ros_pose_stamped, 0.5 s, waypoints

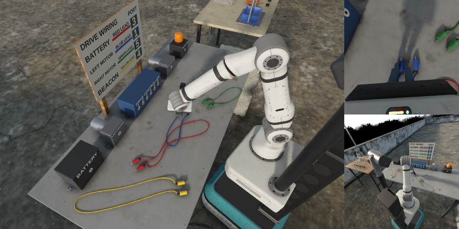R 481 167 19, 30 -40 -86, -80 -59 0, 13. Base. Camera 14 724 852, 44 -47 -77, -74 -68 -1
pose: {position: {x: 0.4809, y: 0.1667, z: 0.0192}, orientation: {x: 0.862, y: -0.435, z: 0.232, w: 0.117}}
gripper: {position: 0.0133}
base: {forward: 0.0000, left: 0.0000, turn_left: 0.000}

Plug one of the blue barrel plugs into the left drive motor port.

pose: {position: {x: 0.4825, y: 0.1957, z: 0.0728}, orientation: {x: 0.907, y: -0.359, z: 0.212, w: 0.064}}
gripper: {position: 0.0002}
